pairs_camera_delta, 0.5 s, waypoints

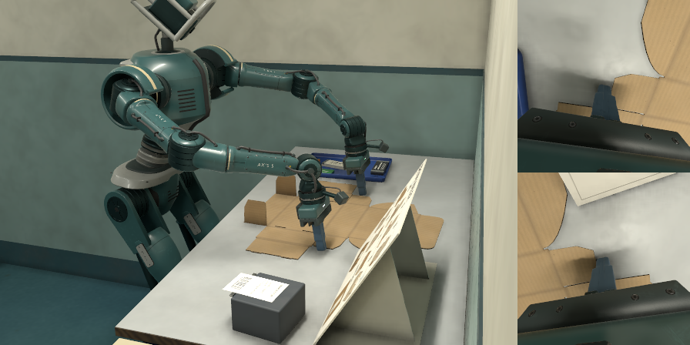R 160 186 1527, 18 95 25, -41 30 -86, 0. L 326 59 1877, 19 95 26, -40 31 -86, 0. Base. Camera 699, -3 -94 -33

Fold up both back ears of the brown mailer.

R: position x=+2 y=-1 z=+6 rotation rx=+0.4 ry=+0.0 rz=-0.2 | L: position x=-4 y=-18 z=-15 rotation rx=-6.5 ry=+0.6 rz=+3.2 grip=+1 | base forward=+0 left=+0 turn_left=+0.0
